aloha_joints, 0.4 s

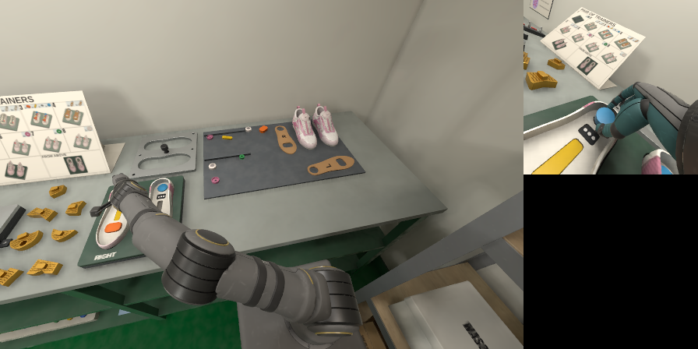R joints -77 53 -40 70 11 8 45, 499 521 866, 25 41 -88, 90 25 37, 20, tips 12 17 104, 13 63 106, 5 38 54. Torso joints 420. Base. Head -12 48. Camera 17 144 1391, 65 -14 -74, -21 -98 0
[-1.344, 0.932, -0.704, 1.214, 0.186, 0.142, 0.790, 0.25, 0.012, 0.017, 0.104, 0.013, 0.063, 0.106, 0.005, 0.038, 0.054, 0.420, 0.000, 0.000, 0.000, -0.209, 0.839]

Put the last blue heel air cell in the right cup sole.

[-1.345, 0.933, -0.705, 1.215, 0.186, 0.141, 0.791, 0.35, 0.012, 0.010, 0.104, 0.013, 0.064, 0.106, 0.005, 0.038, 0.054, 0.420, 0.000, 0.000, 0.000, -0.209, 0.839]
